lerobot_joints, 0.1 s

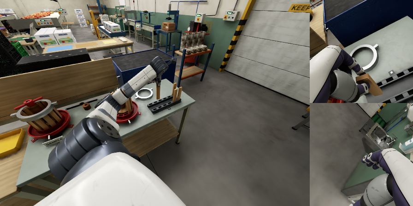R joints 112 67 -60 90 -96 106 -159, 491 -426 548, 0 0 -100, 100 0 0, 96, tips 15 -12 123, 21 106 124, 4 106 125, -13 107 122, -28 104 102. L joints 28 56 -6 103 23 -106 85, 534 536 239, 25 -3 -97, -17 -99 -1, 0, tips 14 -35 124, 17 -56 125, 7 -44 64, -10 -41 57, -21 -41 52. Torso joints 731. Head 50 43. Camera 104 63 649, 48 56 -68, 76 -65 0
{"right_j1.pos": 112.2, "right_j2.pos": 67.2, "right_j3.pos": -60.1, "right_j4.pos": 90.3, "right_j5.pos": -95.8, "right_j6.pos": 106.1, "right_j7.pos": -159.2, "right_grip.pos": 100, "right_thumb_x.pos": 14.9, "right_thumb_y.pos": -12.0, "right_thumb_z.pos": 123.1, "right_index_x.pos": 21.1, "right_index_y.pos": 105.6, "right_index_z.pos": 124.2, "right_middle_x.pos": 3.9, "right_middle_y.pos": 106.3, "right_middle_z.pos": 125.3, "right_ring_x.pos": -12.5, "right_ring_y.pos": 106.7, "right_ring_z.pos": 121.6, "right_little_x.pos": -28.1, "right_little_y.pos": 104.4, "right_little_z.pos": 102.2, "left_j1.pos": 28.3, "left_j2.pos": 55.9, "left_j3.pos": -6.0, "left_j4.pos": 103.2, "left_j5.pos": 22.6, "left_j6.pos": -105.9, "left_j7.pos": 85.2, "left_grip.pos": 0, "left_thumb_x.pos": 14.4, "left_thumb_y.pos": -34.6, "left_thumb_z.pos": 123.9, "left_index_x.pos": 17.3, "left_index_y.pos": -55.7, "left_index_z.pos": 125.3, "left_middle_x.pos": 6.7, "left_middle_y.pos": -43.6, "left_middle_z.pos": 64.3, "left_ring_x.pos": -9.5, "left_ring_y.pos": -40.9, "left_ring_z.pos": 57.4, "left_little_x.pos": -21.5, "left_little_y.pos": -40.7, "left_little_z.pos": 51.7, "t1.pos": 731.1, "pan.pos": 49.6, "tilt.pos": 42.5}

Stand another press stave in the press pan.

{"right_j1.pos": 112.2, "right_j2.pos": 67.3, "right_j3.pos": -60.1, "right_j4.pos": 90.3, "right_j5.pos": -95.8, "right_j6.pos": 106.1, "right_j7.pos": -159.2, "right_grip.pos": 100, "right_thumb_x.pos": 14.9, "right_thumb_y.pos": -12.0, "right_thumb_z.pos": 123.1, "right_index_x.pos": 21.1, "right_index_y.pos": 105.6, "right_index_z.pos": 124.3, "right_middle_x.pos": 3.9, "right_middle_y.pos": 106.3, "right_middle_z.pos": 125.3, "right_ring_x.pos": -12.6, "right_ring_y.pos": 106.7, "right_ring_z.pos": 121.6, "right_little_x.pos": -28.1, "right_little_y.pos": 104.3, "right_little_z.pos": 102.2, "left_j1.pos": 14.4, "left_j2.pos": 60.1, "left_j3.pos": 5.6, "left_j4.pos": 114.0, "left_j5.pos": 27.7, "left_j6.pos": -108.7, "left_j7.pos": 88.1, "left_grip.pos": 0, "left_thumb_x.pos": 17.6, "left_thumb_y.pos": -50.8, "left_thumb_z.pos": 118.6, "left_index_x.pos": 18.8, "left_index_y.pos": -40.7, "left_index_z.pos": 118.9, "left_middle_x.pos": 6.6, "left_middle_y.pos": -44.6, "left_middle_z.pos": 63.5, "left_ring_x.pos": -10.5, "left_ring_y.pos": -41.8, "left_ring_z.pos": 56.8, "left_little_x.pos": -21.2, "left_little_y.pos": -40.9, "left_little_z.pos": 51.1, "t1.pos": 731.3, "pan.pos": 49.5, "tilt.pos": 42.5}
